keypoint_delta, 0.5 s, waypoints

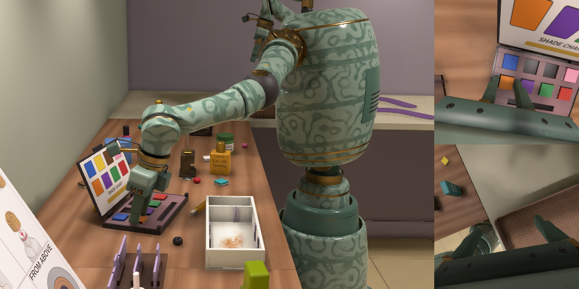R 157 261 2132, -26 97 4, 16 0 99, 110. L -160 472 1047, -25 97 7, 25 0 97, 32. Base. Camera 499, 1 28 96, 100 -2 0

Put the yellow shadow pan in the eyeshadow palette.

R500500500 L499420507502499506498499494 B500500500
